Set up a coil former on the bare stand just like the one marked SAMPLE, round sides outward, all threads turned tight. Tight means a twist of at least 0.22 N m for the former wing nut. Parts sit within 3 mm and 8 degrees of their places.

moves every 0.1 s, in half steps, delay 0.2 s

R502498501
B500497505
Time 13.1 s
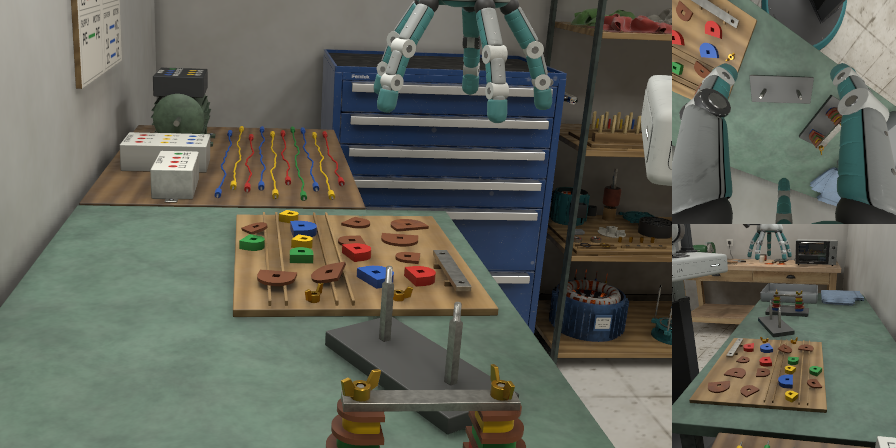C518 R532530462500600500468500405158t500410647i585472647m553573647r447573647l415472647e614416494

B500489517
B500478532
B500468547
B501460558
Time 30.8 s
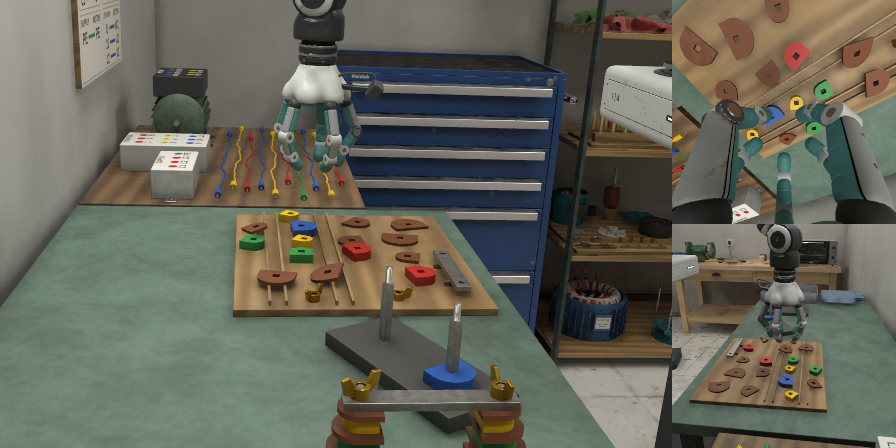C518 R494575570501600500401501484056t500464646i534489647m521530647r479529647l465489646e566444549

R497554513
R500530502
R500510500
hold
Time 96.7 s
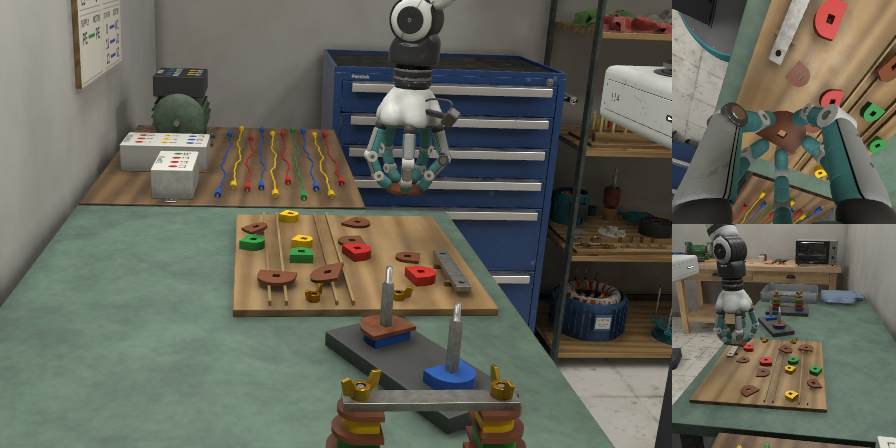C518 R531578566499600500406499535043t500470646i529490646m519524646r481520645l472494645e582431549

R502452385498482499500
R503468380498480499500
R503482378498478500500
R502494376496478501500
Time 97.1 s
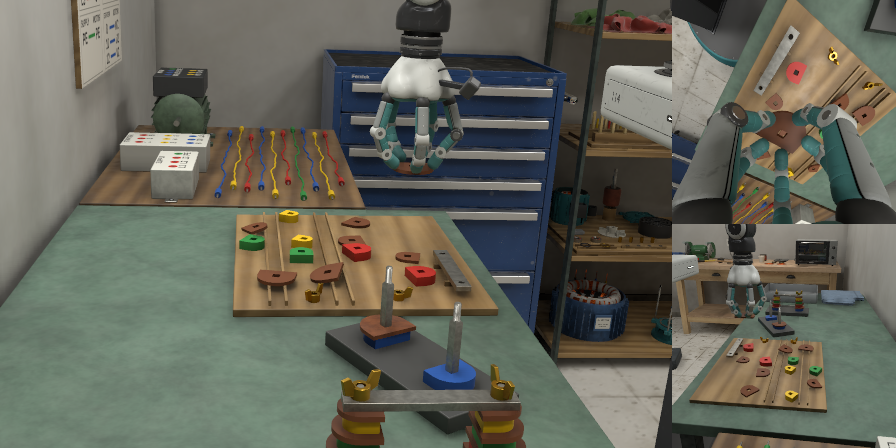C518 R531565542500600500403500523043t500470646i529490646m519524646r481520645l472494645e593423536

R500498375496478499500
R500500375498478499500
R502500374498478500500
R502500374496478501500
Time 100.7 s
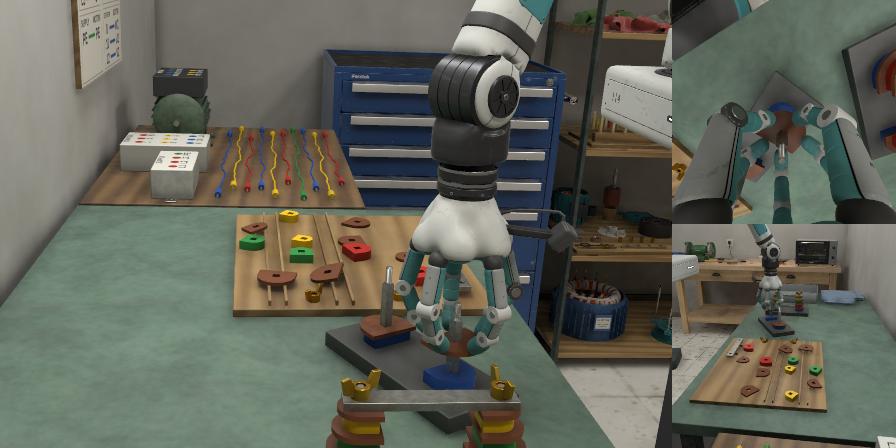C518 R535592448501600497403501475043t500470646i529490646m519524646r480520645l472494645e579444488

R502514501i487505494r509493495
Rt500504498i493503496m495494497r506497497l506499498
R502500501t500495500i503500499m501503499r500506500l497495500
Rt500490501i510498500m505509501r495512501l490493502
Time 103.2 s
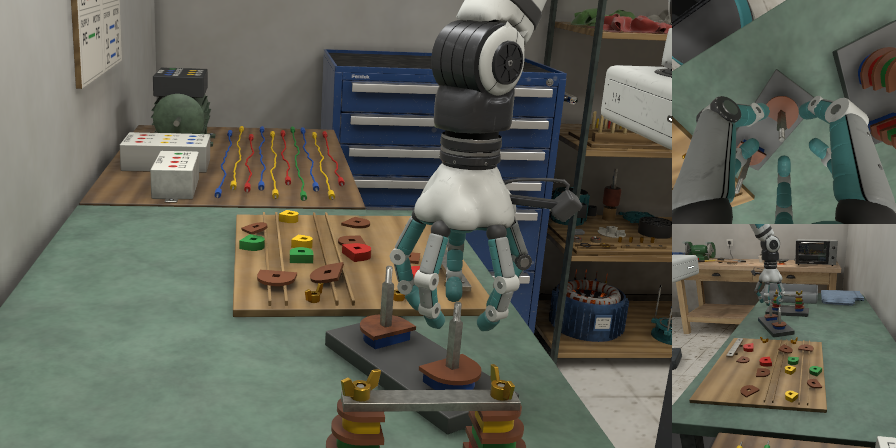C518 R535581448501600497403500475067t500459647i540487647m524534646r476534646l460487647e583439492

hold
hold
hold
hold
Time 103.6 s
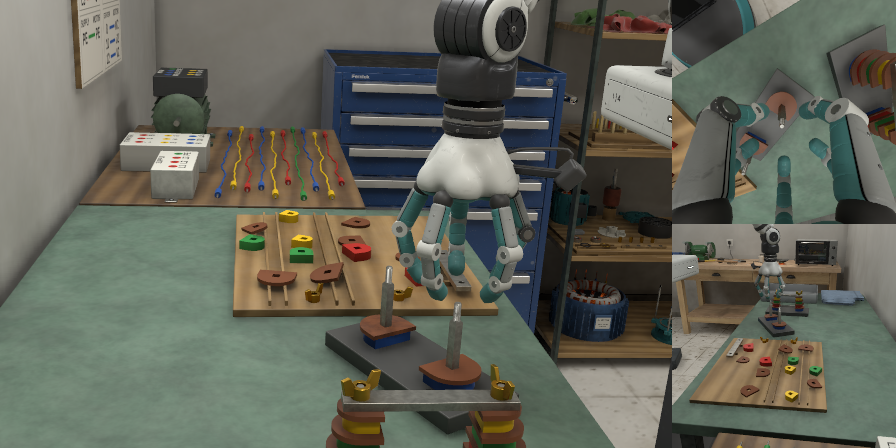C518 R535575448501600497403500475067t500459647i540487647m524534646r476534646l460487647e586436494

Rt500493502i510497502m504506502r496506502l490497502
Rt500477504i531490503m513518504r487518504l470490503
Rt500464503i558481492m521529503r480527503l442481492
Rt500461498i555482486m521529499r476532498l444482486
Ri537488484m516523496r483523496l462488484
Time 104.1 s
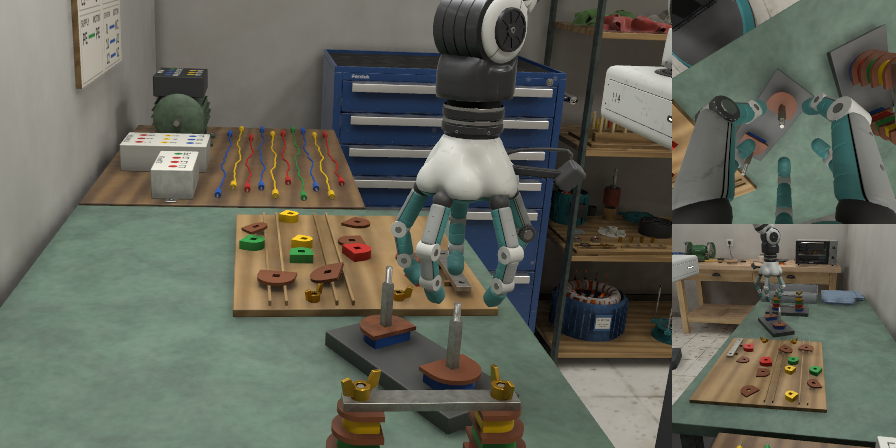C518 R535575448501600497403500475084t500450649i551484649m529540649r471540649l449484649e586436494

Rt500487496i515495491l485495491
Ri511496491l494498495
Rl495498495
R503496503t500505500m500499500r501499500l493497493
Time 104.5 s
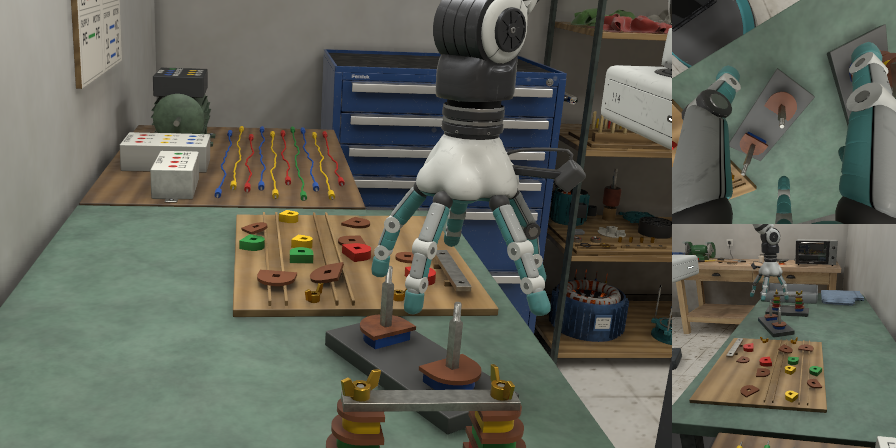C518 R535575448501600497403500475158t500411647i605466636m551571648r448571647l395466636e586436494

R502484510500496500500t500510500m498496500r503496500
R501472522500492500500t500512500m496493500r505493500
R502464551500486500500t500510500m494492500r506492500
R502462580500478502500t500507500m494492499r506492500
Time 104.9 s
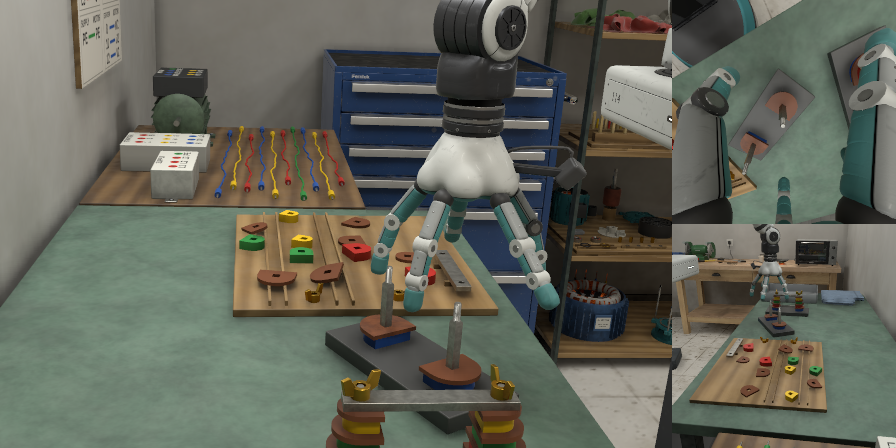C518 R535574449501600497404500473157t500416647i612463630m551571647r449570647l392465634e586435495

R502468598500470502500t500505500m494492499r506492500
R502476608500464500500t500504500m494492500r506491500
R503484612502460500500t500505500m494492500r506491500
R503490612502458501500t500506500m494492500r506491500
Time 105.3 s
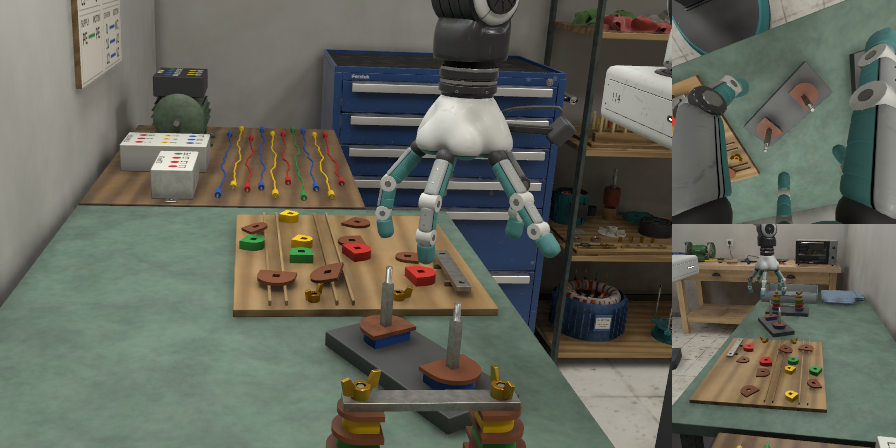C518 R535566464501600497409499458132t500427647i612463630m544560647r456560647l392465633e591428505

R503498612502456501500t500507500m493491500r507491500
R503506612502454501500t500507500m493491500r507491500
R503516610502452501500t500507500m493491500r507491500
R502526608502454501500t500508500m493491500r507491500
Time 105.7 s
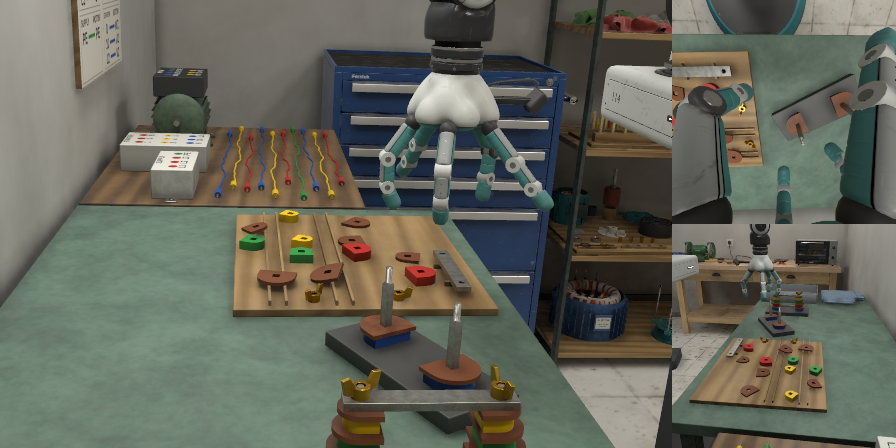C518 R535564488501600498427499432110t500434647i612463630m537550647r464549647l392464633e595423516

R502538606502456501500t500508500m493490500r507491500
R503550600502458501500t500508500m493490500r507491500
R502566588502462501500t500509500m493490500r507490500
R501576574502466501500t500510500m493490500r506491500
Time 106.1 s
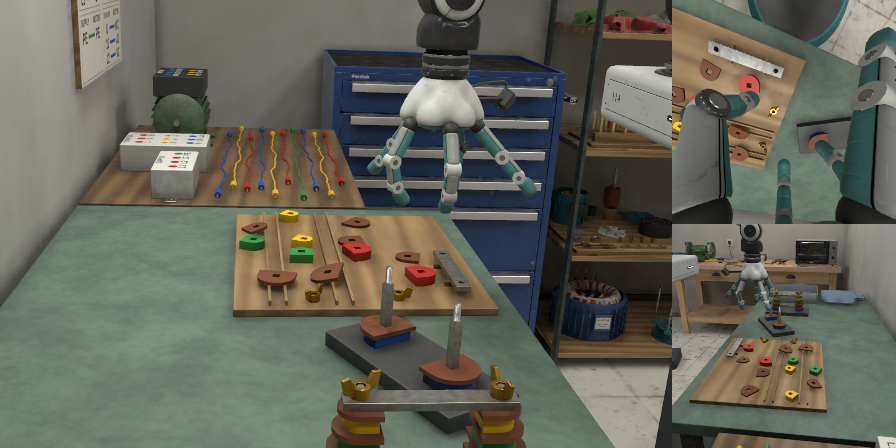C518 R535570512500600498455499411086t500443647i612463630m528539647r472539647l392464633e592424524

R502576551502474501500t500511500m497495500r503495500
R501568531502482501500t500511500m497496500r503496500
R502548516502488501500t500511500
R503526505t500506500
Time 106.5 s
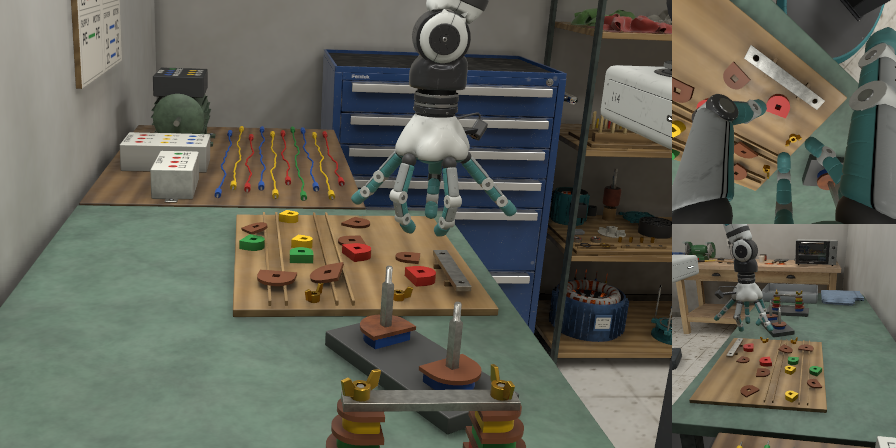C518 R536586528500600499480499402060t500455647i612463630m521528647r479528647l392464633e579431529

R502510501500498500500t500502499m499499499r501499499
Rt500502500l496499496
Rt500502500
Rm501501500r499501500l494498494
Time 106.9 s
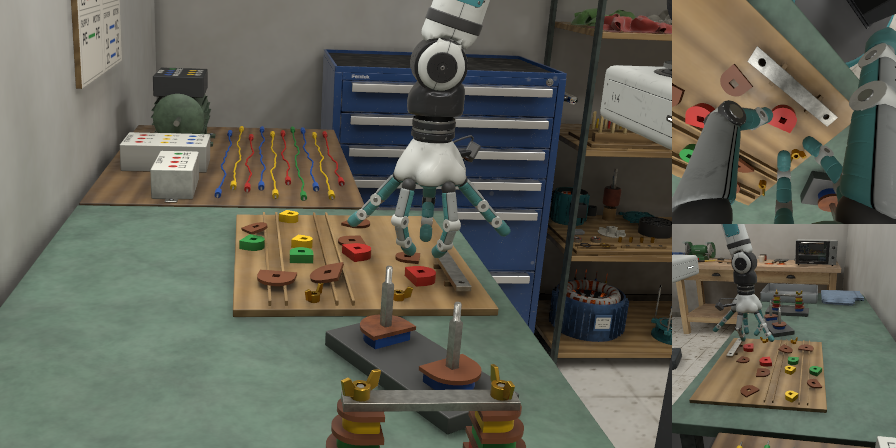C518 R536593529500600500485500401051t500465647i612463630m519526647r481526647l392464633e573435530

hold
Rl496499496
Rl496499496
hold
Rl496499496
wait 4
R500514502
R501528504
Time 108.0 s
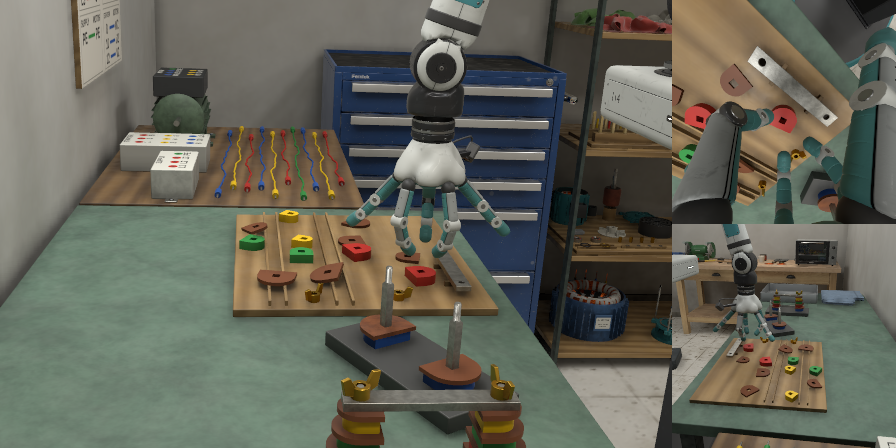C518 R536593529500600500485500401050t500467647i612463630m520527646r481527646l390464632e573435530

R501534504
R502534501
R504528501
R502522501
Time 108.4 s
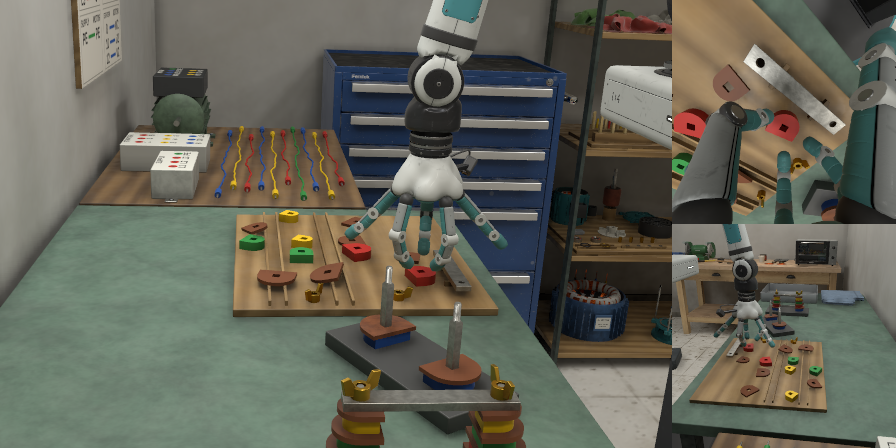C518 R535599530501600500485500401050t500467647i612463630m520527646r481527646l390464632e568439530

R500516502
R500508500
R502502501
R502500501
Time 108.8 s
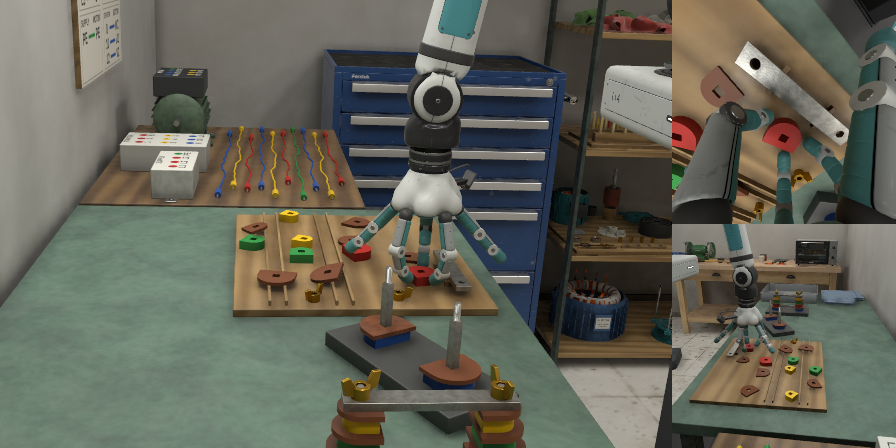C518 R535604530501600500485500401050t500467647i612463630m520527646r481527646l390464632e564443530

hold
Rt500502500m499499500r501499500l497499497
Rt500506500m497497500r503496500
hold
Rt500506500m498496500r503496500
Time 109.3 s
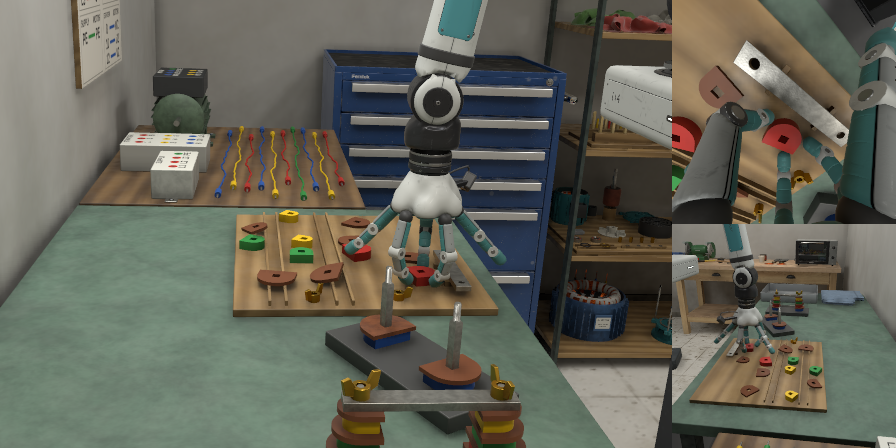C518 R536604530500600500485500401049t500468647i612463630m519527646r481526646l390464632e564444530

Rt500506500m498496500r503496500
Rt500501500m501500500r503496500
Rt500504498m498497499r502498499l498499498
Rt500508496i497501502m495494497r504495497l501500500
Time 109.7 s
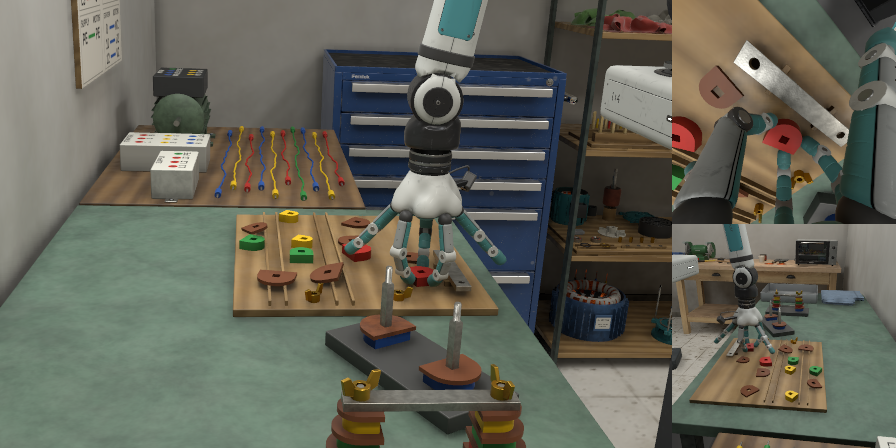C518 R536604530500600500485500401040t500474648i612463630m517524647r484523647l390464632e564444530

Rt500510495i494502506m494493496r504494496l504501503
Rt500508496m495494497r503495497l506502505
Ri494502505l504502503
R502492501i494502505r504496498l502501502
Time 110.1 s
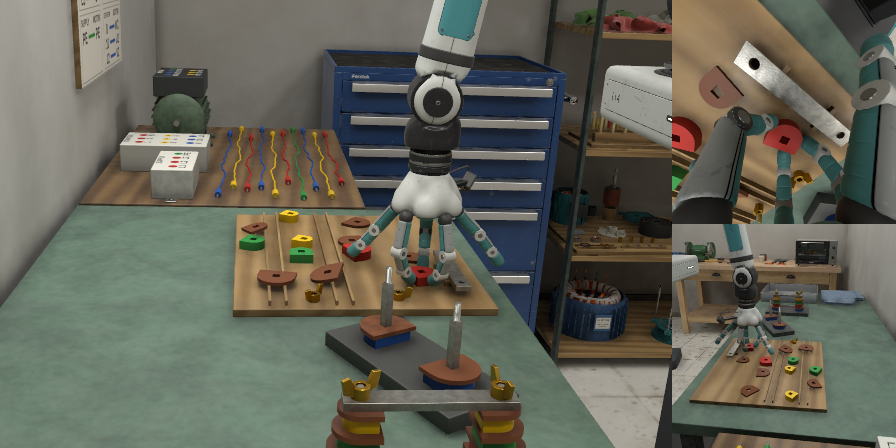C518 R536604530500600500485500401038t500475646i608464633m517523646r484522646l395466636e564444530

R502486501i494502505m495494497l501500501
R502480501i494502504
R500478502i497501502r505495497
R500472502i498501501m495493497
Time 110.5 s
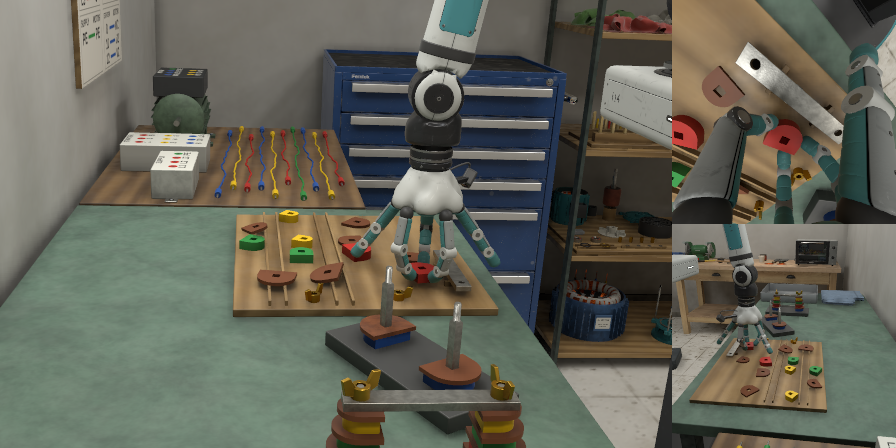C518 R536602530501600500485500401038t500475646i602467638m517524646r484522646l400467640e565443530

R502468501t500508497i497501502
R502468500t500508496i496502502m494493496
R502474500i496501502
R500484502t500509496i497501502
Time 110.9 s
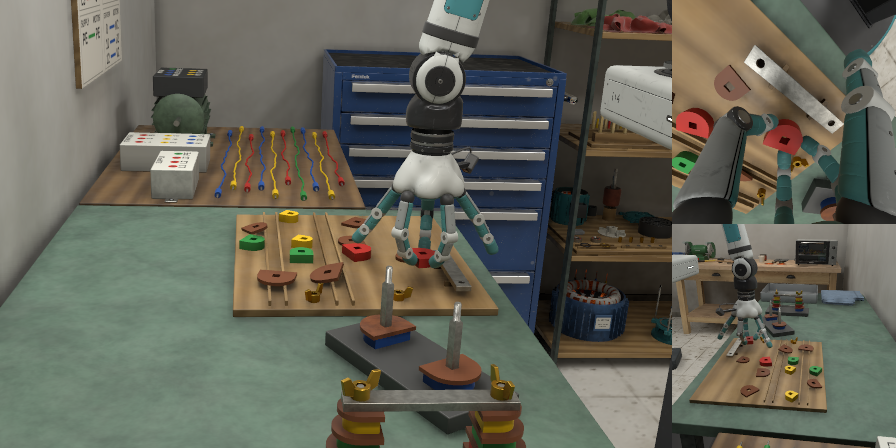C518 R536596530500600500485500401038t500475646i598468641m517523646r484522646l401467640e569438530

Ri496501502r505494497
hold
Ri498501501m493492496
R502496501i498501501r506494497
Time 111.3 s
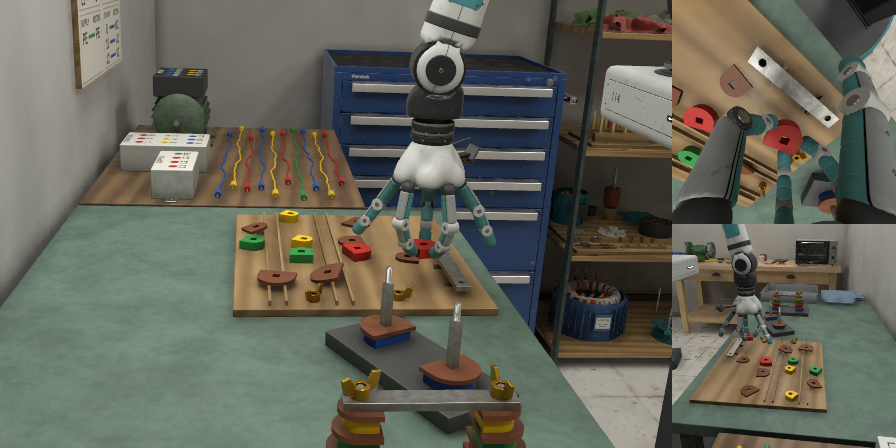C518 R536594530500600500485500401038t500475646i593470644m517523646r484522646l401467640e572436530

R502482500500504500500t500510496
R501464496500508500500
R502442483500516500500
R503424467500526500500
R502420446500534500500
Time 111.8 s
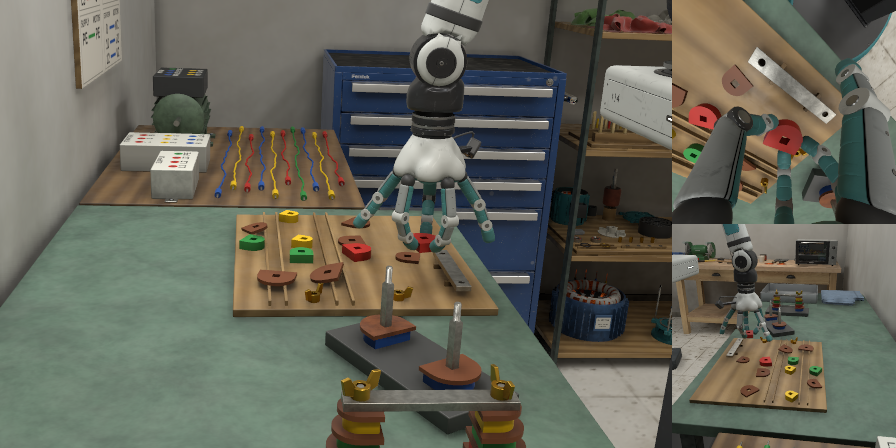C518 R535590529500600500482500402038t500475646i590471645m517524646r484522646l401467640e575433530

R502426428498542500500
R501438414498546499500
R501448407498548499500
R500462402498552499500
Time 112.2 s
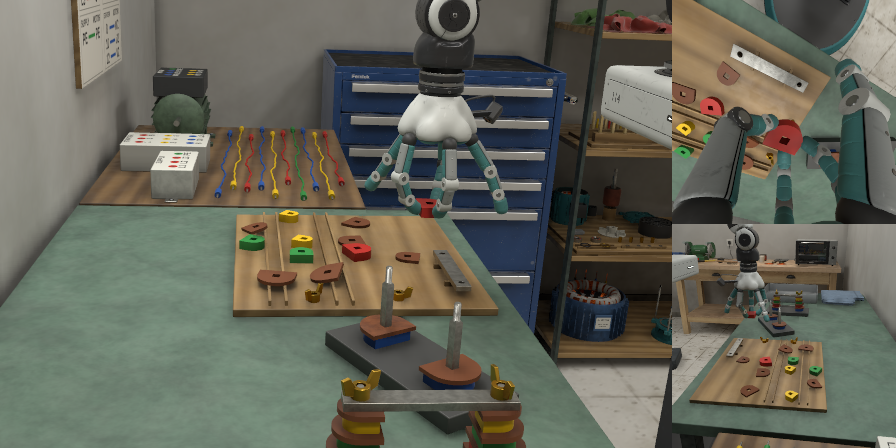C518 R536574518500600500458500409038t500475646i590471645m517524646r484522646l401467640e590425525

R501474397498554499500
R500486395498552499500
R500494395498552500500
R500498395498550500500
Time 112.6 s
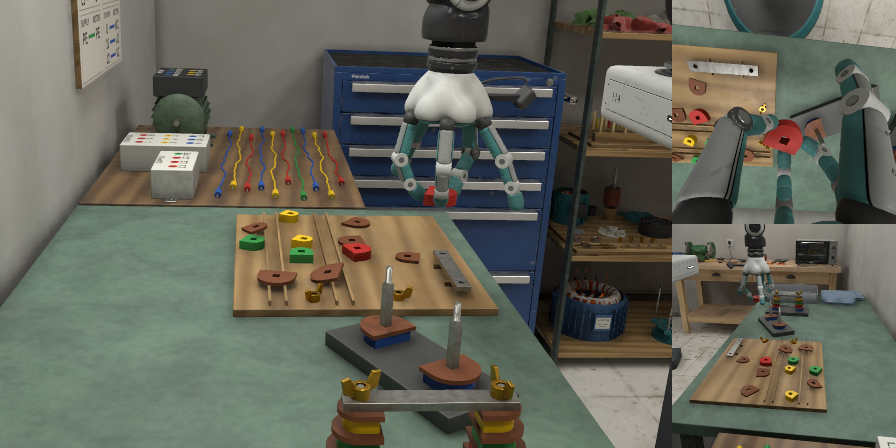C518 R536565496500600499427500432038t500475646i590471645m517524646r484522646l401467640e595423518

R502498393496548501500
R502500393496544501500
R501500399498540499500
R500502412498530499500
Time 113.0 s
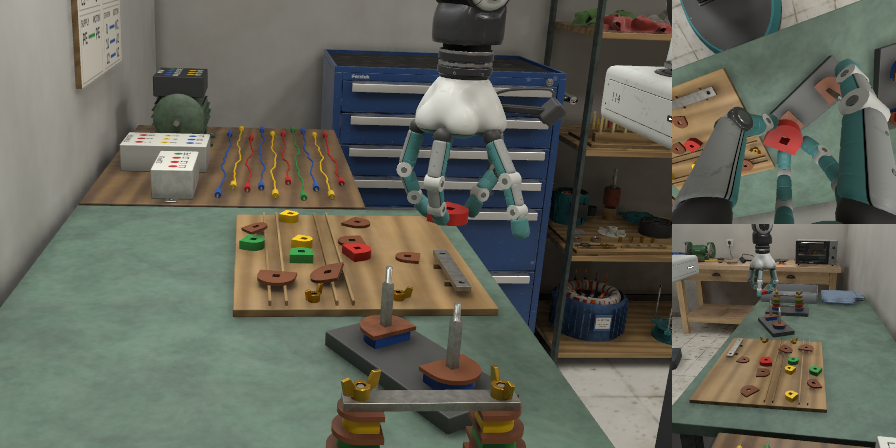C518 R535564472499600499407499464038t500475646i590471645m517524646r484522646l401467640e594425509

R502502428498522500500
R501500452498514500500
R502498475498506500500
R502498491
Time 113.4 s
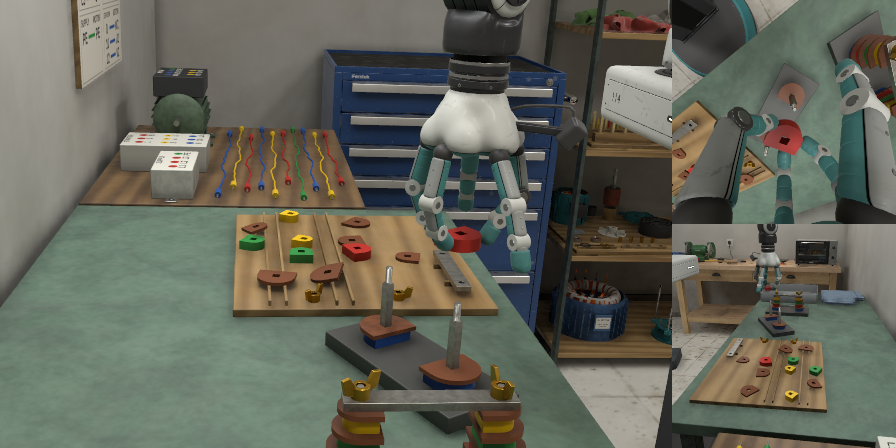C518 R536565452499600499401499488038t500475646i590471645m517524646r484522646l401467640e592430500

R502500500498500500500
hold
R501498504t501509496i499500500m492492496r507494496
hold
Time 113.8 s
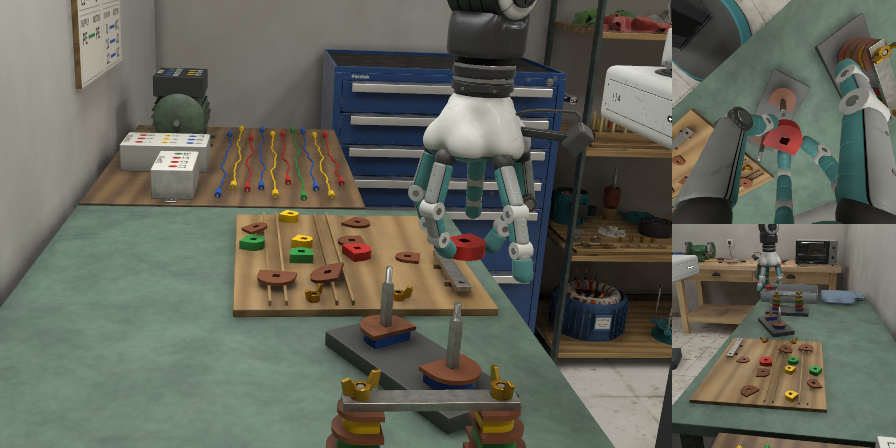C518 R536565448499600498400499491038t500475646i590471645m517524646r484522646l401467640e591431498

hold
R502516501
R502536501
R502544501
